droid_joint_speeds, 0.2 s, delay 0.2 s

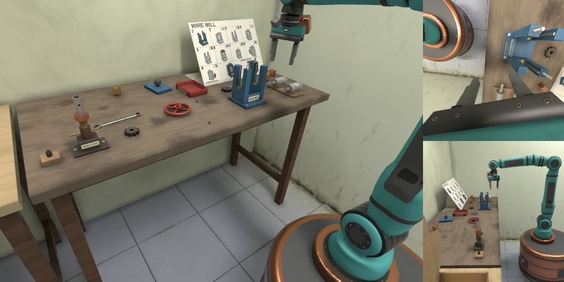R joints -16 -7 102 1 85 61, 567 151 1002, -1 1 -100, 71 71 0, 64. Base. Camera -323 598 1257, 81 -17 -55, -18 -98 4

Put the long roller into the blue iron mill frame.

[0.35, 0.23, -0.07, -0.01, -0.17, 0.07, 0.42, 0.000, 0.000, 0.00]
